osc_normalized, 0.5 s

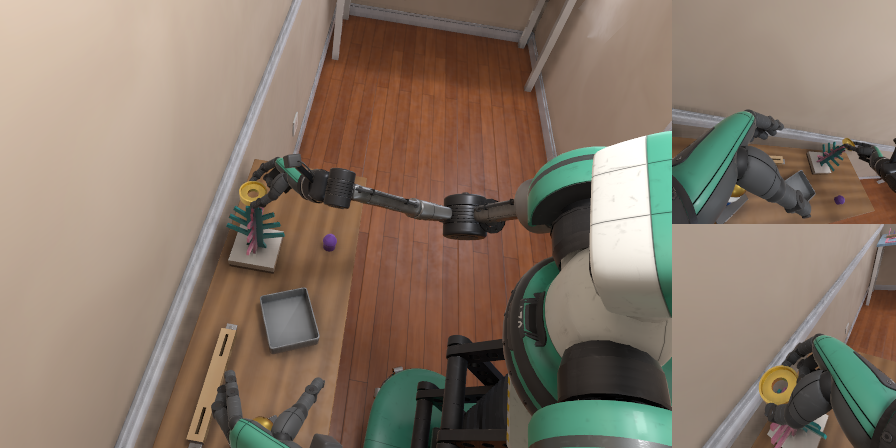R 626 -226 231, 70 27 -67, 36 -93 0, 35, tips 15 12 124, 15 79 125, 6 45 63, -10 42 56, -22 42 51. L 444 197 376, 10 -89 -45, -98 -18 13, 96, tips 15 12 123, 21 -106 124, 4 -106 125, -13 -107 122, -28 -104 102. Camera 367 396 1016, 8 -60 -80, -97 -24 9

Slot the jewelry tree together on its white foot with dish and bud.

[0.007, 0.009, -0.049, 0.000, 0.000, 0.000, 0.60, 0.000, 0.000, 0.000, 0.000, 0.000, 0.000, 0.000, 0.000, 0.000, 0.000, 0.000, 0.000, 0.000, 0.000, 0.000, 0.000, 0.000, 0.000, 0.000, 0.000, 0.000, -1.00, 0.000, 0.000, 0.000, 0.000, 0.000, 0.000, 0.000, 0.000, 0.000, 0.000, 0.000, 0.000, 0.000, 0.000, 0.000]
